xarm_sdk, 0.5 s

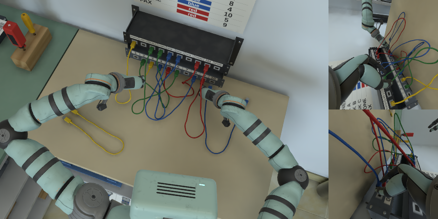R 660 16 105, 70 0 -72, 1 100 0, 4, tips 13 27 104, 13 49 105, 5 37 53. L 533 265 243, 63 22 -74, -33 94 0, 14, tips 13 -21 105, 13 -58 106, 6 -36 62. Base. Camera 21 11 1219, 41 11 -91, 33 -94 3
right.set_servo_cartesian([660.2, 15.6, 104.9, -179.9, 44.2, 179.7])
right.set_gripper_position(40)
right.move_thumb(13.1, 26.8, 104.4)
right.move_index(13.4, 49.3, 105.3)
right.move_middle(5.3, 37.2, 53.2)
left.set_servo_cartesian([533.1, 264.9, 242.9, -179.7, 41.9, -160.3])
left.set_gripper_position(145)
left.move_thumb(13.0, -20.7, 104.7)
left.move_index(12.8, -57.6, 105.6)
left.move_middle(5.6, -36.4, 61.6)
base.move(0.0, 0.0, 0.0)

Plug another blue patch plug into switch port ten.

right.set_servo_cartesian([667.1, 15.8, 104.1, -181.1, 43.5, 177.9])
right.set_gripper_position(0)
right.move_thumb(14.5, 38.0, 100.7)
right.move_index(15.3, 37.2, 101.1)
right.move_middle(5.2, 37.2, 53.0)
left.set_servo_cartesian([533.4, 264.9, 242.7, -179.7, 41.9, -160.3])
left.move_thumb(13.5, -21.2, 105.0)
left.move_index(13.1, -56.6, 105.5)
left.move_middle(5.6, -36.2, 61.1)
base.move(0.0, -0.1, 0.0)
